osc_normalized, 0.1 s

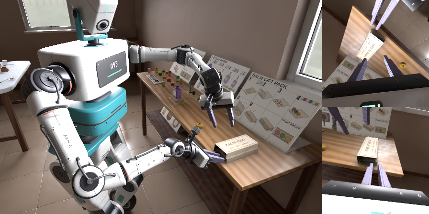R 585 60 42, 62 60 -51, 70 -72 0, 18. L 580 165 153, 30 32 -90, -95 6 -29, 64. Base. Camera 572 -641 628, -30 83 -46, 94 34 1

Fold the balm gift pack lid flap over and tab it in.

[-0.069, -0.067, 0.025, 0.000, 0.000, 0.000, 0.09, 0.000, 0.000, 0.000, 0.000, 0.000, 0.000, -0.01, 0.000, 0.000, 0.000]
